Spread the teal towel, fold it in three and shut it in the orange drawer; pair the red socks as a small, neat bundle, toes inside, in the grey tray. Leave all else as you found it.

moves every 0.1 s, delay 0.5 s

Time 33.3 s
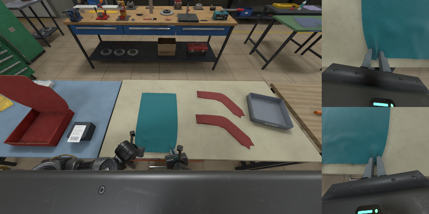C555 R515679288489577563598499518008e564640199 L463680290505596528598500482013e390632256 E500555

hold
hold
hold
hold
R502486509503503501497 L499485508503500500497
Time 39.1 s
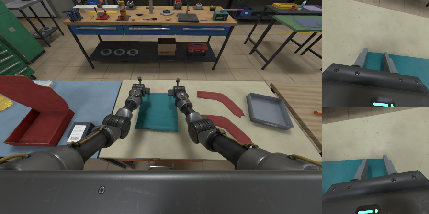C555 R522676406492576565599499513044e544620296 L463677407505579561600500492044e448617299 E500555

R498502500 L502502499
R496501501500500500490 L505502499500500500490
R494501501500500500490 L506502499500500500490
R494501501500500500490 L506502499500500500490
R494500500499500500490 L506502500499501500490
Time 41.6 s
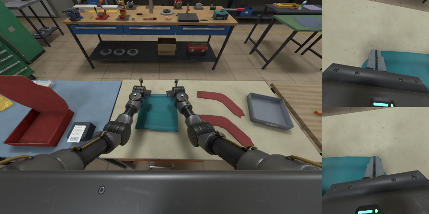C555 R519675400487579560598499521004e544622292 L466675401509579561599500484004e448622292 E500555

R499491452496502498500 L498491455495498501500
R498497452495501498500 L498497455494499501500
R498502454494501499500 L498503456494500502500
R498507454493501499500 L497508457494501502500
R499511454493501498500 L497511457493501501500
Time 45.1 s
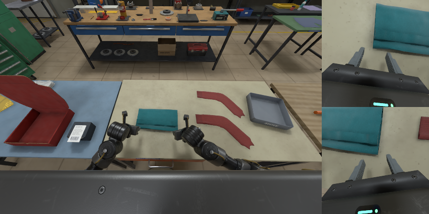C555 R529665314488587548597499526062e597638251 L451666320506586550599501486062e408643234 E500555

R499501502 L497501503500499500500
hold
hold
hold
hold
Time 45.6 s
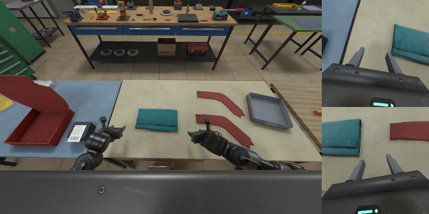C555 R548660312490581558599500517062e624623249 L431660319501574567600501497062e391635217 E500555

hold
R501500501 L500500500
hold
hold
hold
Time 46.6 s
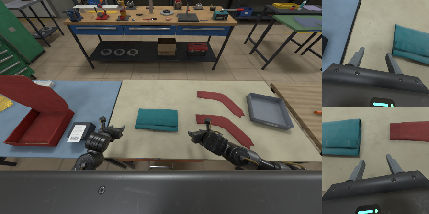C555 R549660312490581557599500517062e624623248 L431660318501574567600501498062e394636216 E500555

R479502528495509500500 L525503523491501500467e556518530
R474503533494511500500 L530503530490501501500e541510548
R470503536493512500500 L529504534489501501500e534504555
R469504537493511499500 L529506534488502500500
R474508531491509500500 L528509528487502500500
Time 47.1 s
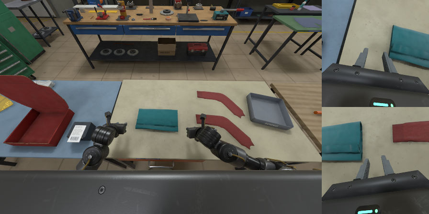C555 R544661317494584554599500510028e616628251 L437661324501578563600500497035e402640222 E500555

R480512523490506501500 L525511521487501501500
R485517515487503501500 L519516513486501502500
R488521509485500501500 L512522507484501501500
R491524503484497502500 L507525502484502501500
R494523498485497502500 L505523497486501501500
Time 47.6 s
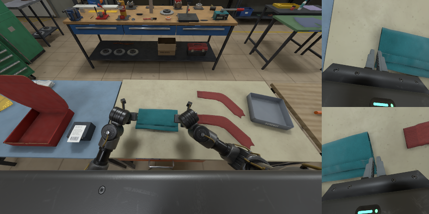C555 R530663334504590544600500491009e591636266 L452663340502588547600500495008e425645243 E500555

R497516490491498501500 L503514491491501501500
R498507486496499500517 L501506486495500500518
R498501484 L500501484499500500500
R496499487500500500535 L502500486500500500536
R493500492 L505500491
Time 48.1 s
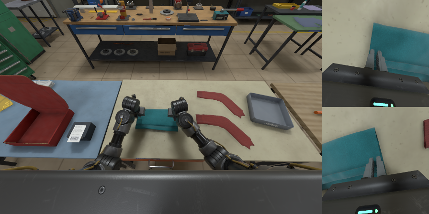C555 R523673340502598520599500490009e565639268 L459674345501598522600501492008e438641260 E500555

R490500497500500500528 L508500496500500500530
R489500499 L510500497
R490500499500500501522 L510500496500500500522
R490499498 L510500495
R490499498500500500500 L510499496
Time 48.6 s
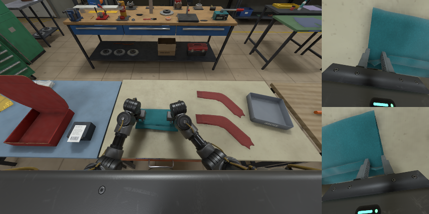C555 R521676335502599514600499491041e561640266 L460676339501599515600500492039e439642259 E500555

R490500498 L510499496
R491500499 L509500497
R495500499
hold
L500499500
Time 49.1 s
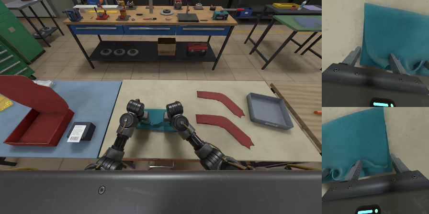C555 R515676333501599514600500491080e559640266 L465676337501599516600500492080e439642258 E500555

hold
hold
R505500500 L498496501
R509498500 L495491501
R507492503 L494487501
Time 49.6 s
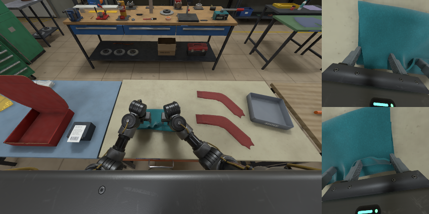C555 R513676333502599514600500491080e558640267 L468676336501599516600500492080e440642257 E500555

R500486507500500500520 L495485498501500500460
R492487515501499500500 L497487494505498500460
R486493520 L498492490509496500460
R487504517501499500500 L499497489509497499460
R491511510 L499498491506498499472
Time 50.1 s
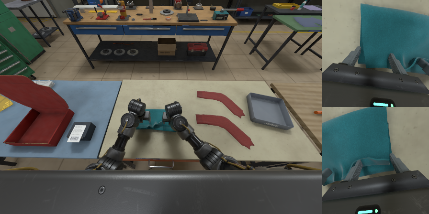C555 R515675333502599514600500491080e559640266 L466674336501599516600500492080e440642258 E500555

R496513498 L501499494
R499510489 L502499497
R500506482 L501500498500500500500
R500502478501499500500
R499498476
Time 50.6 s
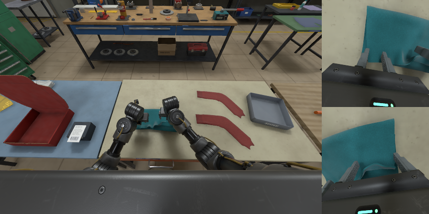C555 R511673340501599515600500493100e554637272 L465669332501596526600500496028e435644253 E500555

R499497476501498500500 L500501499
R499496477503497500500
R500495477505496499490
R502492478507495500460 L500501500
R505487481509493500460
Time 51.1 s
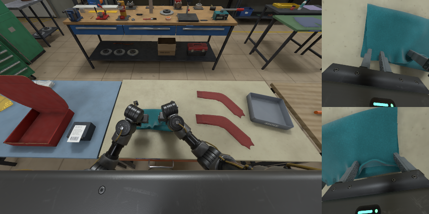C555 R509676333501599516600500494100e556639268 L465669331501596528600500496022e432644251 E500555

R510480486512491500460
R513475491514491501469 L500501500
R510482495510494501500
R504493498
hold
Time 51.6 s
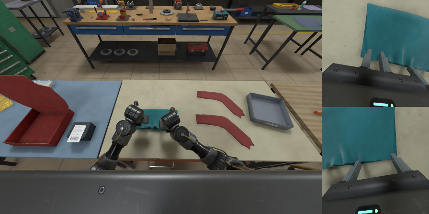C555 R510673321500597525600500500078e567641263 L465669331501596527600500496022e432644251 E500555

hold
hold
hold
hold
hold
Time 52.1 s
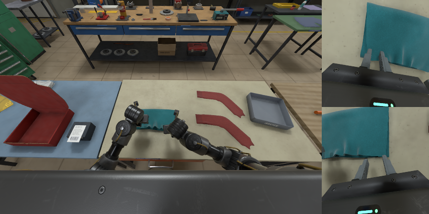C555 R514665318496592540599500510040e582638266 L465670331501596527600500496022e432644251 E500555

R503506512500503500482 L499502502504501500500
R506512523501506500500 L498504505508501500500
R507516527501507500500 L498506506509502499500
R506516525501506500500 L499507505508502499500
R504517517501504500500 L500511503506502499500
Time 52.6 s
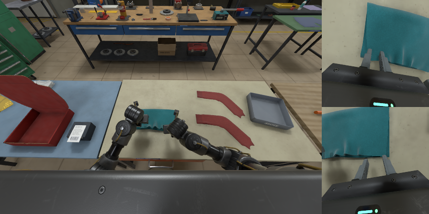C555 R514665318496592539599500510040e582638265 L465670331501596527600500496022e432644251 E500555

R503516509501502500500 L500513501
R503514503 L498513500501500500500
R504510501 L496510500
R506506500 L493506500
R507502499 L490502500
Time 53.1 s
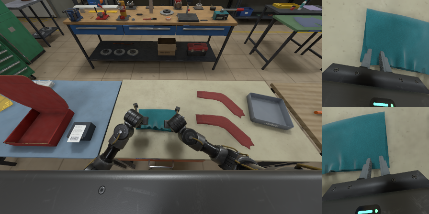C555 R517672329500592540600500501022e580639265 L465672333502592539600501494022e425644249 E500555

R508500499 L489500500
R508498500500500500528 L489498500500500500528
R508489499 L490489499501500500500
R509480497501500500500 L489480498504500500500
R520474493505498500500 L479474495510501499500
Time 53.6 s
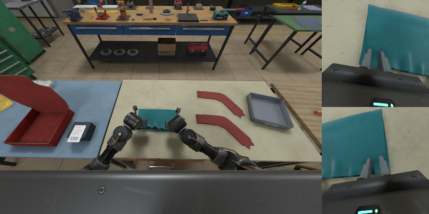C555 R519677330500591541600500500022e579640263 L463678334502591541600501493022e421644247 E500555

R532474488508495500500 L468473490516501499500
R541476483510494500500e559483486 L460476484518500499500
R542481480510494501500e564477483 L457480482516499499500e428478469
R541485481510494501500e564471482 L457485483512498499500e439475470
R539489484510495500500e566461489 L460488484509498499500e453477470
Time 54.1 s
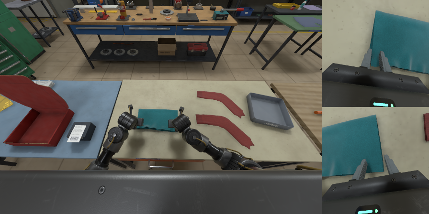C555 R523672329500591542600500500050e583640262 L457672333503590544600500493024e422645243 E500555

R531492487507496500500e555459500 L469491489507498500500e468482476
R516497493e529475503 L485496495e486491486
Le498498496
L498501501e501501499
Le501501499
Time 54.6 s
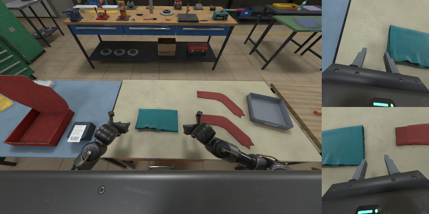C555 R544661321494582557599500510050e611630256 L437662325503575566600500495050e394637228 E500555

R500500499
B496500500
B486500500
B472500500
B458500500
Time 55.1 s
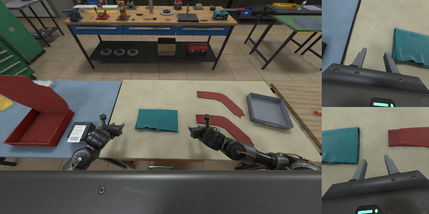C555 R549660318492579560599499513050e625619256 L431660323502572569600501496050e386633221 E500555

B447500500
B441500499
B438500499
B442500499
B448500500
